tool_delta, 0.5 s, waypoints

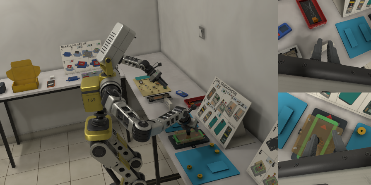R 218 967 1517, 38 81 44, 77 -2 -64, 38. L 100 887 2001, 66 70 -27, -38 0 -93, 14. Base. Camera 1835, -4 42 91, 99 10 0

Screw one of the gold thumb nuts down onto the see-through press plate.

R502593504530445428500 L500500500 B500500500
